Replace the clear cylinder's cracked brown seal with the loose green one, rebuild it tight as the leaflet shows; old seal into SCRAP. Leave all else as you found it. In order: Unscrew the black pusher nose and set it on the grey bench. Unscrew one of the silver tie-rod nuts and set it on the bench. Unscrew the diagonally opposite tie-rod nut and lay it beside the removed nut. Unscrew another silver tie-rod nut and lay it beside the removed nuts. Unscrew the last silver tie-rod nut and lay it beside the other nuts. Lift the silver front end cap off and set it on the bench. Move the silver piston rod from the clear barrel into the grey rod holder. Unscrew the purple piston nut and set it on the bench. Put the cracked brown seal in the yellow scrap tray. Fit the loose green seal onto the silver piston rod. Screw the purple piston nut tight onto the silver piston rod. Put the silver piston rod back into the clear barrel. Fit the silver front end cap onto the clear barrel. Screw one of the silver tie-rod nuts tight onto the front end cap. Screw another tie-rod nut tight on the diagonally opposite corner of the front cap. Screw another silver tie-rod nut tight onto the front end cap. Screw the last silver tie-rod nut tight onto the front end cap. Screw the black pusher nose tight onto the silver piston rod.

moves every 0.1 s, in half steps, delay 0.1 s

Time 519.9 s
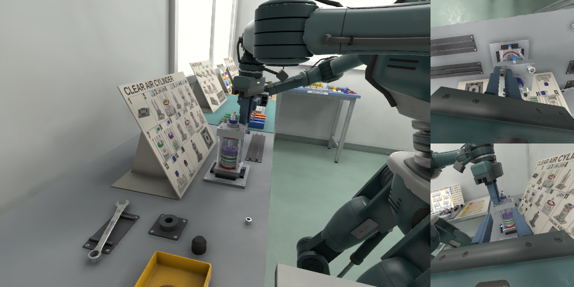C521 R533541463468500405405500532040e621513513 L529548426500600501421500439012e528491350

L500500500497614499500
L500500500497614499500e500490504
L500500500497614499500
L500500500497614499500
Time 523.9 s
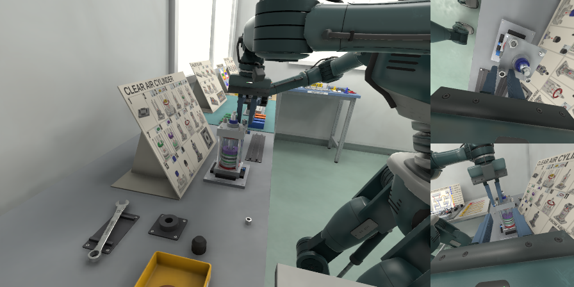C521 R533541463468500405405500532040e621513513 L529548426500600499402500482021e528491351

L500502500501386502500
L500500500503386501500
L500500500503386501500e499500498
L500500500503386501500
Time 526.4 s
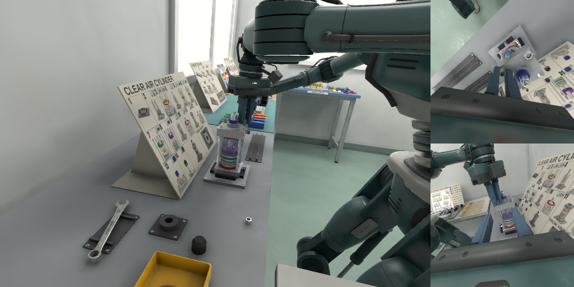C521 R533541463468500405405500532040e621513513 L529549426500600501403500477012e528491350

L499500498497614499500
L499500498498614501500
L499500498498616501500
L499500498496614500500e501492502
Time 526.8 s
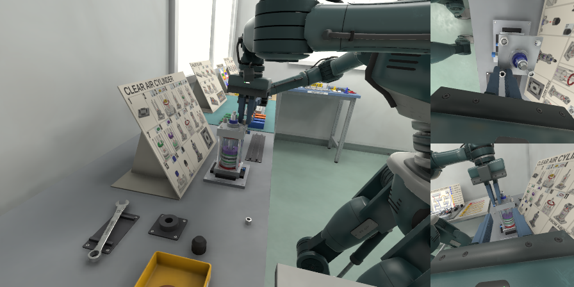C521 R533541463468500405405500532040e621513513 L529549426500600501420500560012e528491350

L499500498496614502500
L499500498498614501500
L500500500497614499500
L500500500497614499500e500490500
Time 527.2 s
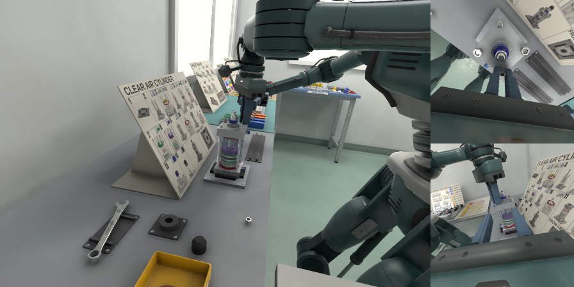C521 R533541463468500405405500532040e621513513 L529549426500600500494500600012e528490350

L500500500497614499500
L500500500497614499500
L500500500497614499500
L500500500497616499500
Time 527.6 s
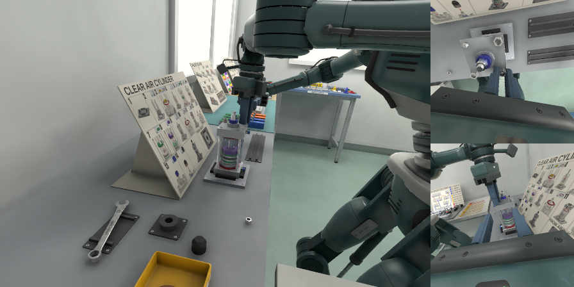C521 R533541463468500405405500532040e621513513 L529549426500600500580500560012e528489350

L500500500497616499500e501496502
L500500500497588499510
L500500500500540500509
L500500500500510500500
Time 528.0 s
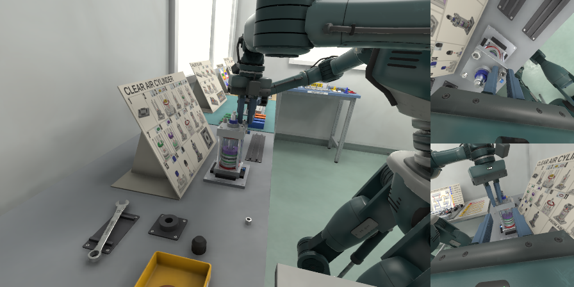C521 R533541463468500405405500532040e621513513 L529549426500600500599500513022e528489350

hold
L500500500500474500500
L500500500500428500500e500496500
L500500500501396502500
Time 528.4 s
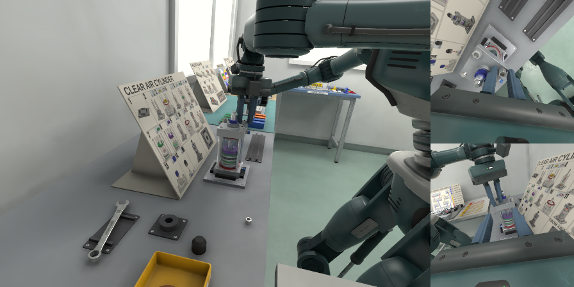C521 R533541463468500405405500532040e621513513 L529549426500600500593500537021e528489350

L500500500501386502500
L500500500503384501500
L500500500503386501500e499496498
L500500500501386502500
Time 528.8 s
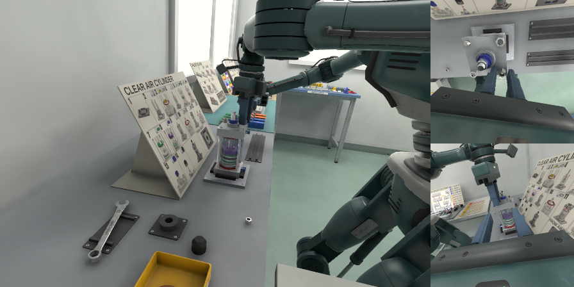C521 R533541463468500405405500532040e621513513 L529549426500600500521500598021e528489350

L500500500501386502500
L500500500503386501500
L500500500503386501500e500502500
L500500500502386499500
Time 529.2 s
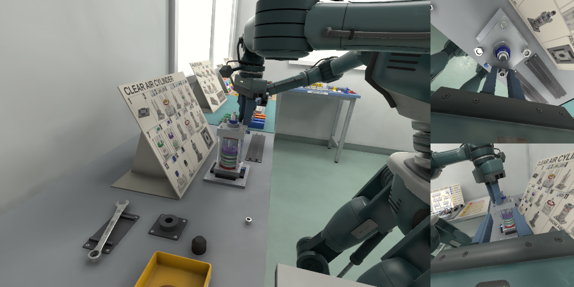C521 R533541463468500405405500532040e621513513 L529549426499600500438500579021e528490350

L500500500502386499500
L500500500500386500500e501502502
L500500500501386502500
L500500500501386502500
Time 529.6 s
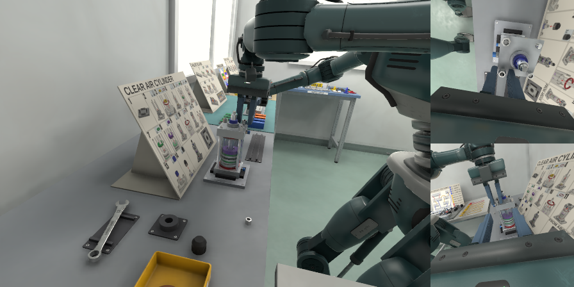C521 R533541463468500405405500532040e621513513 L529549426500600500401500514021e528490350

L500500500503386501500e499498498
L500500500503386501500
L500500500501386502500
L500500500500386500500
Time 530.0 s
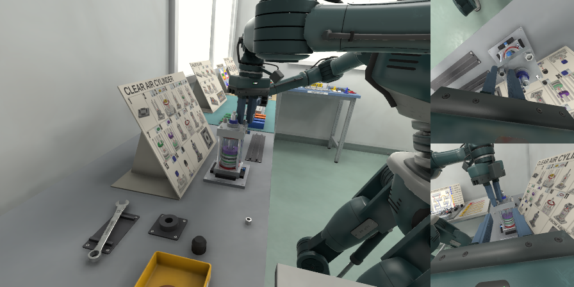C521 R533541463468500405405500532040e621513513 L529549426500600500425499433021e528491350

L500500500503386501500e500504500
L500500500503386501500
L500500500503386501500
L500500500503386501500e500504500
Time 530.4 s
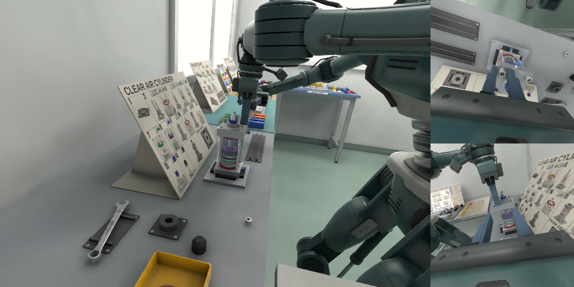C521 R533541463468500405405500532040e621513513 L529549426500600500514500401021e528493350

L500500500501386502500
L500500500500412500500
L502500499502458499500
L500500500
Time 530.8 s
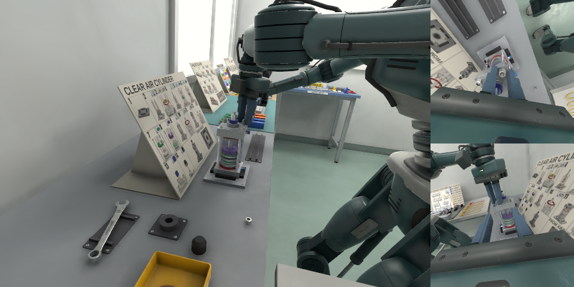C521 R533541463468500405405500532040e621513513 L529549426500600500561500421021e528494350

hold
hold
L500500500498502501479
hold
L500500500500500500500
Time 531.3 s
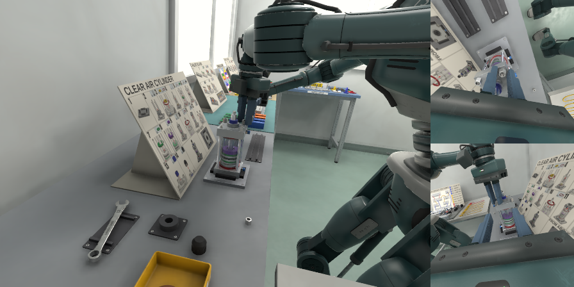C521 R533541463468500405405500532040e621513513 L529549426500600499561500420013e528494351

hold
L500500500500526500500e499494498
L500500500499572498500
L500500500499604498500
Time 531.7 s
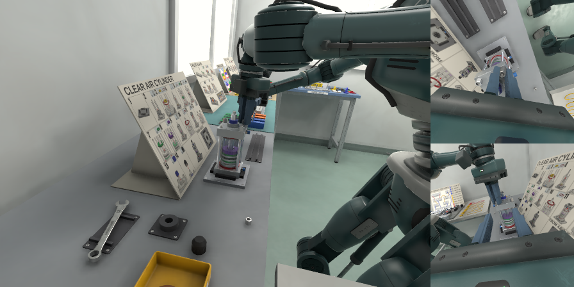C521 R533541463468500405405500532040e621513513 L529549426500600500547500412012e528493350

L500500500499614498500e499494498
L500500500497614499500
L500500500497612499500
L500500500497614499500e500494504
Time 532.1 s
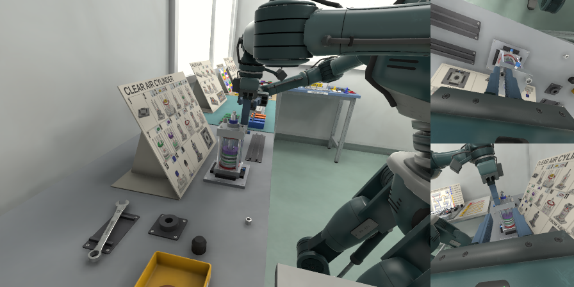C521 R533541463468500405405500532040e621513513 L529549426500600500465500406012e528492350

L500500500497616499500
L500500500497616499500
L500500500497614499500e500490504
L500500500497614499500
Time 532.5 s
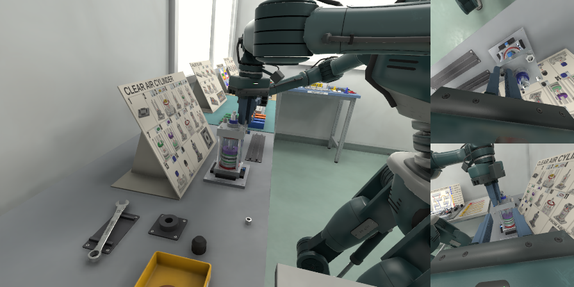C521 R533541463468500405405500532040e621513513 L529549426500600500405500468012e528491350

L500500500498614501500
L500500500498614501500
L500500500498614501500e500492504
L500500500496614502500
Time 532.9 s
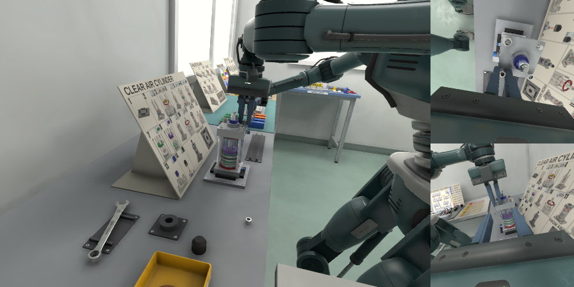C521 R533541463468500405405500532040e621513513 L529549426500600500414500551012e528490350

L500500500496614500500
L500500500497616499500
L500500500499614498500e499492498
L500500500499614498500
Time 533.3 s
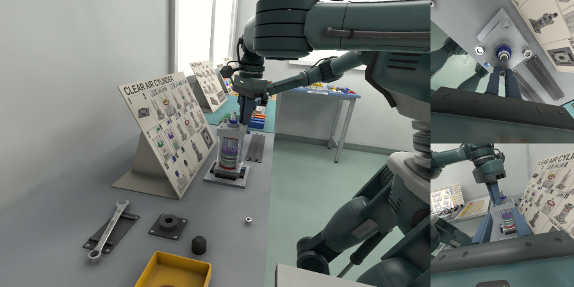C521 R533541463468500405405500532040e621513513 L529549426500600500484500599012e528489350

L500500500497614499500
L500500500497614499500
L500500500497614499500
L500500500497614499500e501496502
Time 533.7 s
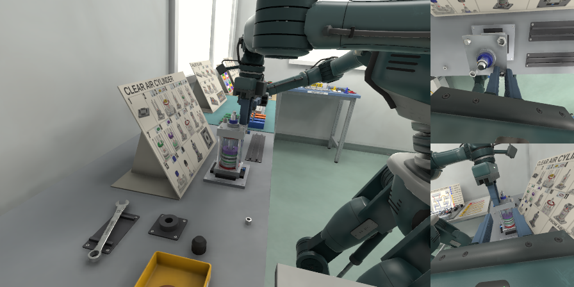C521 R533541463468500405405500532040e621513513 L529549426500600500566500576012e528490350

L500500500497614499500
L500500500497588499510
L500500500498542501509
L500500500500510500500
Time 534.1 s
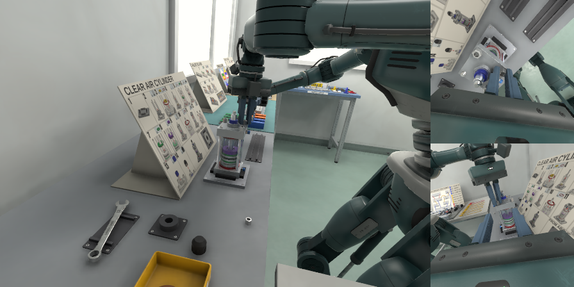C521 R533541463468500405405500532040e621513513 L529549426500600500599500514021e528489351

hold
L500500500500472500500
L500500500500428500500e500494500
L500500500501396502500
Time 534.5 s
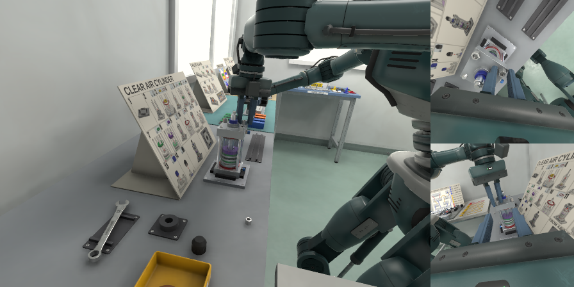C521 R533541463468500405405500532040e621513513 L529549426500600500596500528021e528489351

L500500500501388502500
L500500500503386501500
L500500500503386501500e499496498
L500500500503386501500
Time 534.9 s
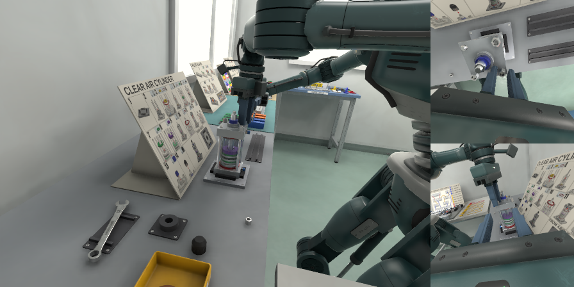C521 R533541463468500405405500532040e621513513 L529549426500600500542500591021e528489350

L500500500501386502500
L500500500500384500500
L500500500502384499500e500500500
L500500500503386501500
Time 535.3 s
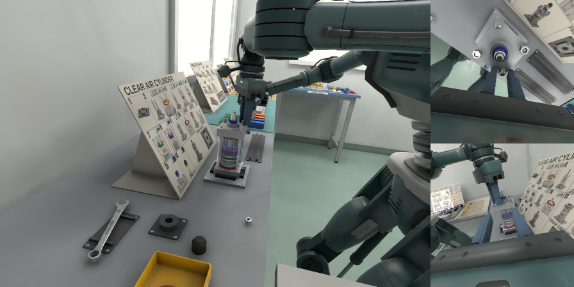C521 R533541463468500405405500532040e621513513 L529549426500600500457500590021e528490350

L500500500501388502500
L500500500501386502500
L500500500503384501500e499498498
L500500500503386501500
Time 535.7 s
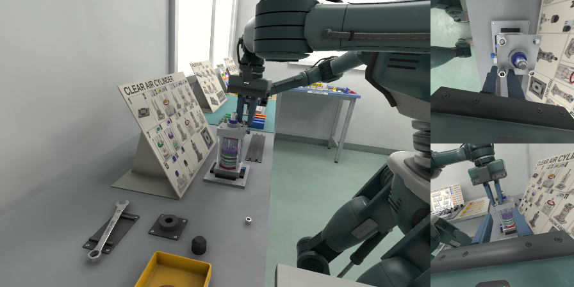C521 R533541463468500405405500532040e621513513 L529549426499600500403500525021e528490350

L500500500500386500500
L500500500502386499500
L500500500503386501500e500504500
L499500498501386502500
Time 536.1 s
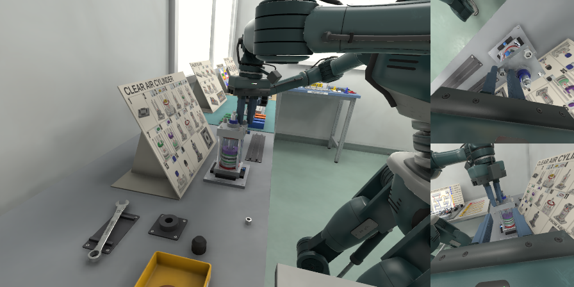C521 R533541463468500405405500532040e621513513 L529549426500600500419500442021e528491350

L500500500501386502500
L500500500503384501500e499500498
L500500500503386501500
L500500500503388501500
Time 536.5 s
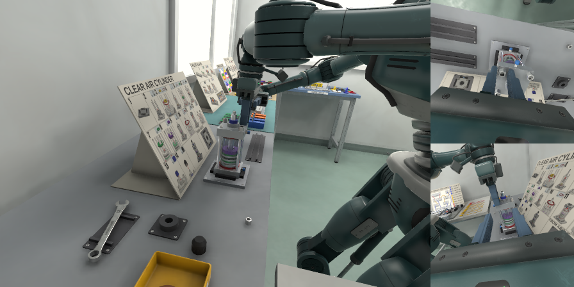C521 R533541463468500405405500532040e621513513 L529549426499600500492500400021e528492350

L502500499503386501500
L502500499500412500479e501504502
L500500500500458500500
hold
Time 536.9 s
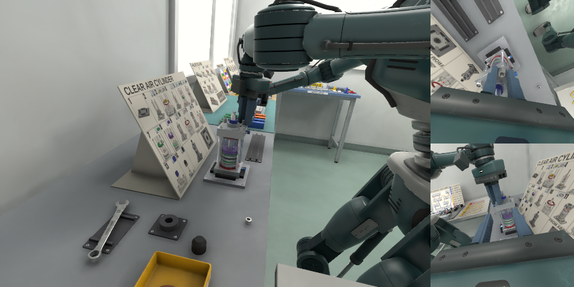C521 R533541463468500405405500532040e621513513 L529549426500600499560500420013e528493350

hold
L500500500500528500500
L500500500499574498500
L500500500499604498500e499494498
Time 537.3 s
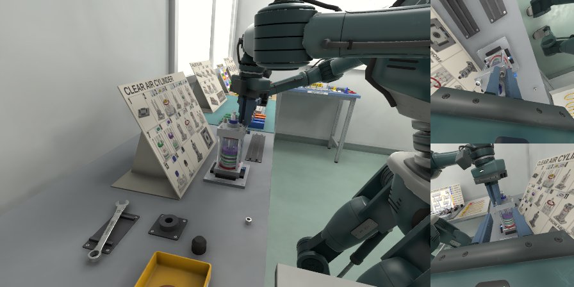C521 R533541463468500405405500532040e621513513 L529549426500600500547500412012e528493350

L500500500497612499500
L500500500497614499500
L500500500497612499500e500494504
L500500500497612499500
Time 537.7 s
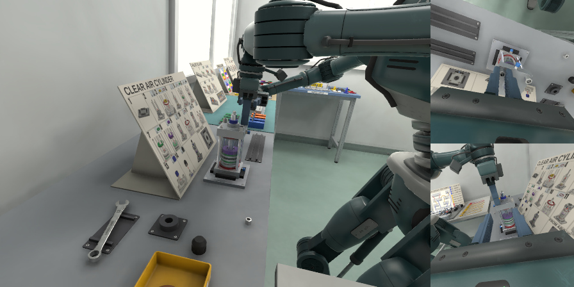C521 R533541463468500405405500532040e621513513 L529549426500600500464500407012e528492350

L500500500497614499500
L500500500497616499500e500492504
L500500500497616499500
L500500500497614499500
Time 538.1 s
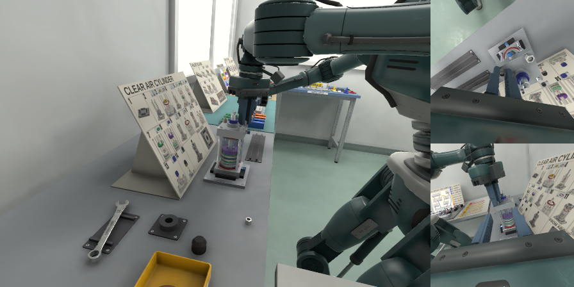C521 R533541463468500405405500532040e621513513 L529549426500600500405500468012e528491350

L500500500497614499500e500492500
L500500500498614501500
L500500500498614501500
L500500500497614499500
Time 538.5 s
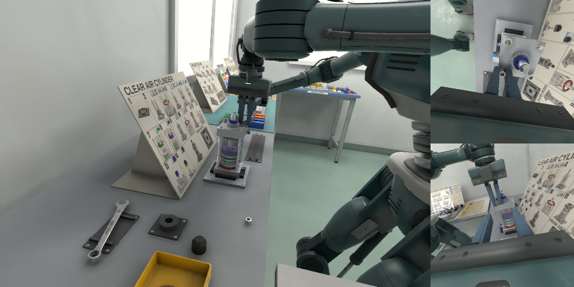C521 R533541463468500405405500532040e621513513 L529549426500600500414500551012e528490350

L500500500497614499500e501492506
L500500500498614501500
L500500500498614501500
L500500500497614499500
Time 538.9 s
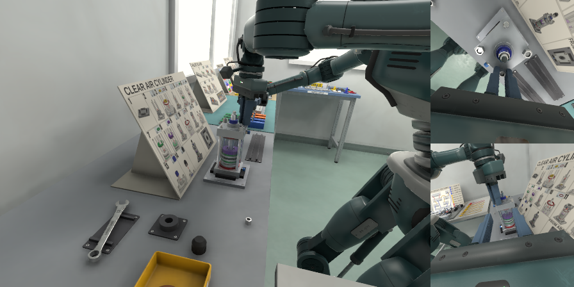C521 R533541463468500405405500532040e621513513 L529549426500600500485500599012e528490350

L500500500497614499500
L500500500497614499500e500492500
L500500500497614499500
L500500500497614499500
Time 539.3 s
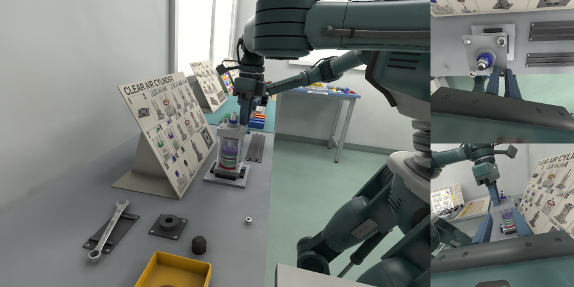C521 R533541463468500405405500532040e621513513 L529549426500600500565500576012e528489350

L500500500497614499500
L500500500497588499500
L500500500498542501500
hold
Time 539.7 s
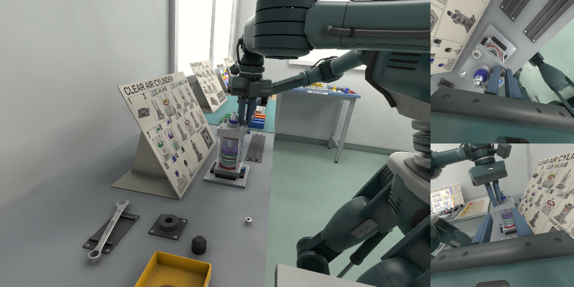C521 R533541463468500405405500532040e621513513 L529549426500600500599500513012e528489350

hold
L500500500500500500510
L500500500500500500509
hold
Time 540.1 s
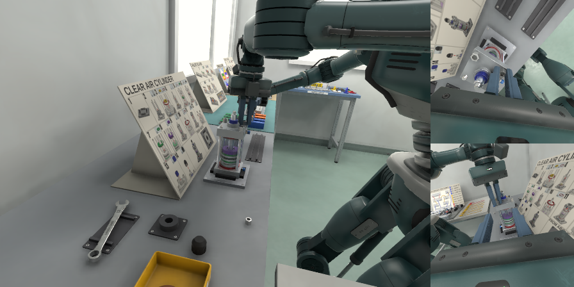C521 R533541463468500405405500532040e621513513 L529549426500600500599500512021e528489350

hold
L500500500500492500500e500494500
L500500500500452500500e500492500
L500500500501408502500
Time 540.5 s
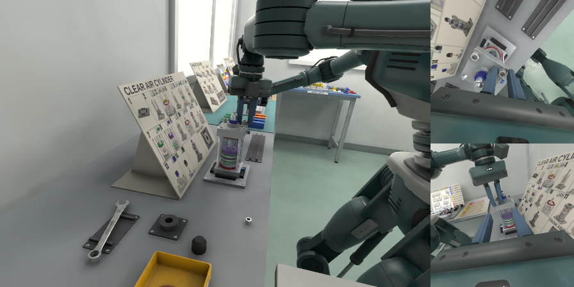C521 R533541463468500405405500532040e621513513 L529549426500600500596500528021e528489351

L500500500501390502500
L500500500503386501500
L500500500503386501500e499496498
L500500500501386502500
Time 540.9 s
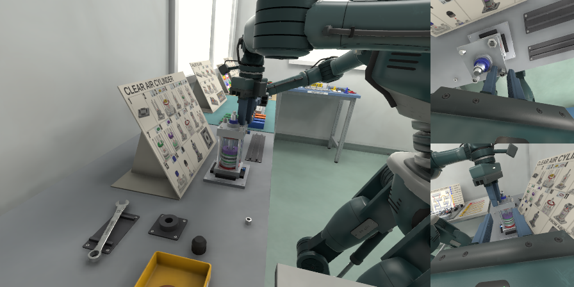C521 R533541463468500405405500532040e621513513 L529549426500600500542500591021e528489350

L500500500501384502500
L500500500502386499500
L500500500502386499500e500502500
L500500500501384502500
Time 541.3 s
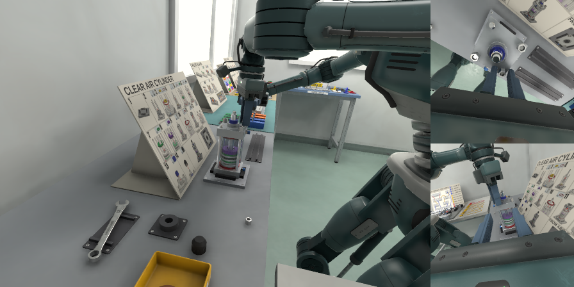C521 R533541463468500405405500532040e621513513 L529549426500600500467500595021e528490350

L500500500501386502500
L500500500503386501500e500504500
L500500500503386501500
L500500500500386500500e501502502
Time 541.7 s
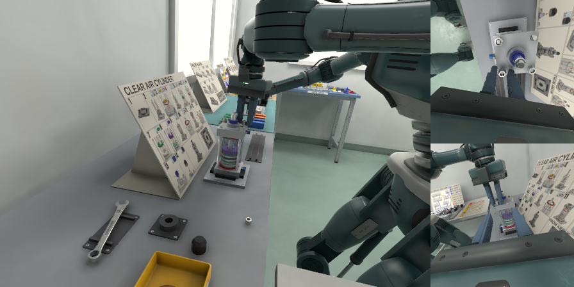C521 R533541463468500405405500532040e621513513 L529549426500600500406500535021e528491350

L500500500500386500500
L500500500503386501500e499500498
L500500500503386501500
L500500500501386502500
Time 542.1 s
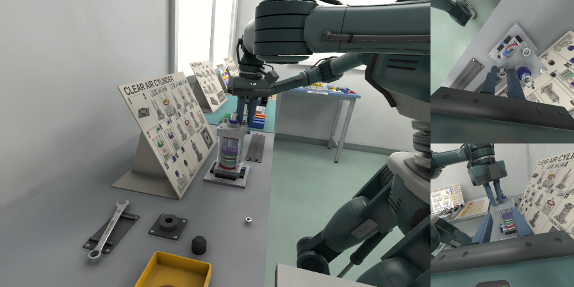C521 R533541463468500405405500532040e621513513 L529549426500600500419500442021e528491350

L500500500501386502500
L500500500503386501500e500504500
L500500500503386501500
L500500500503386501500e500502500
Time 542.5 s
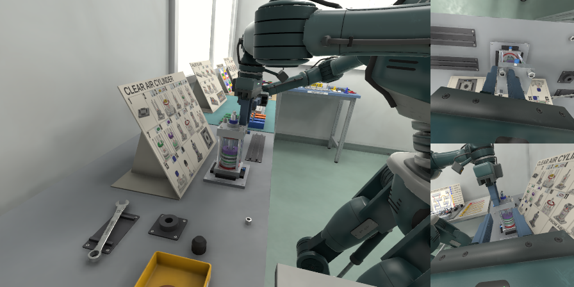C521 R533541463468500405405500532040e621513513 L529549426500600500481500402021e528492350

L500500500503386501500
L500500500502394499479
L500502500500434500500
L500500500500478500500
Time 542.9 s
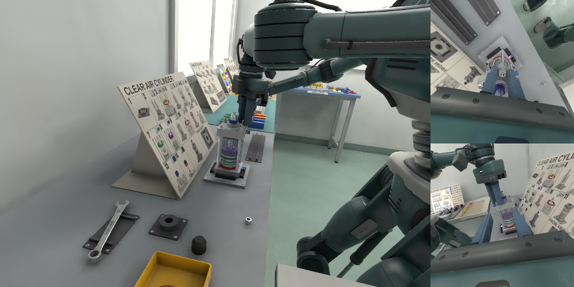C521 R533541463468500405405500532040e621513513 L529549426500600500557500418015e528494350

hold
L500500500500508500500
L500500500500546500500e499492498
L500500500500588500500
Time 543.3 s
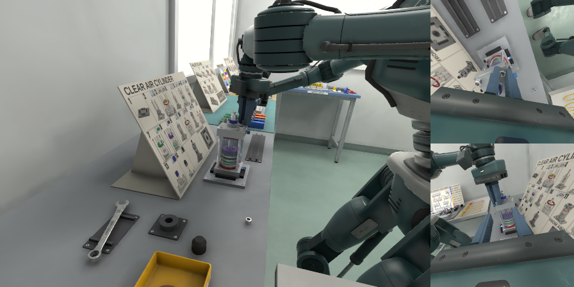C521 R533541463468500405405500532040e621513513 L529549426500600500555500416012e528493350

L500500500497606499500
L500500500497610499500e499490503
L500500500497610499500
L500500500497610499500
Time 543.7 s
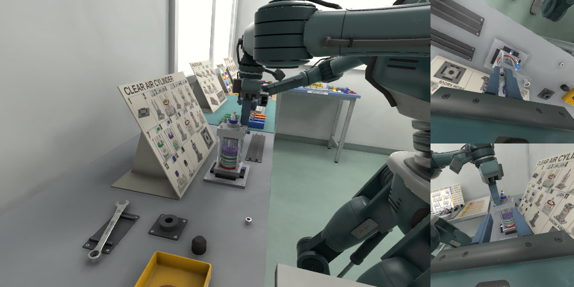C521 R533541463468500405405500532040e621513513 L529549426500600500468500405012e528492350

L500500500497610499500
L500500500497612499500e500490500
L500500500497610499500
L500500500497610499500
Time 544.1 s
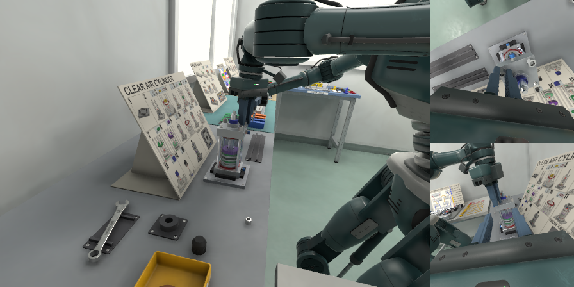C521 R533541463468500405405500532040e621513513 L529549426500600500412500452012e528491350

L500500500497610499500
L500500500498610501500
L499500498498612501500e499490503
L499500498498612501500
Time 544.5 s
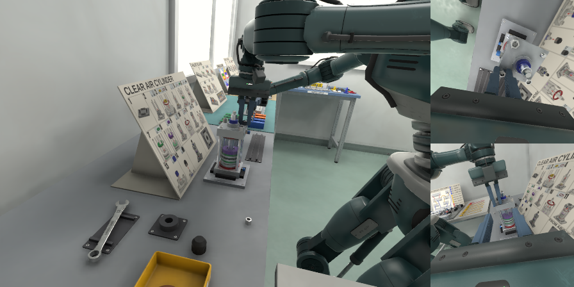C521 R533541463468500405405500532040e621513513 L529549426500600500406500533012e528490350

L499500498498610501500
L500500500497610499500
L500500500496610500500e502494504
L500500500498610501500
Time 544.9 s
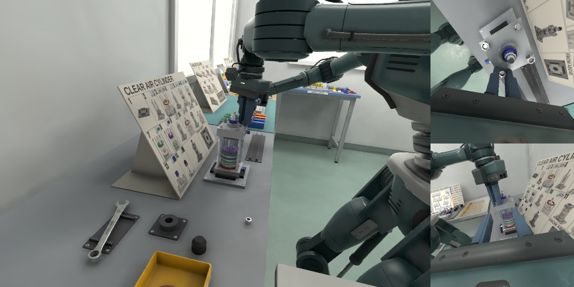C521 R533541463468500405405500532040e621513513 L529550426500600500462500593012e528490350

L500500500498610501500
L500500500497610499500
L500500500497612499500e500492500
L500500500497610499500
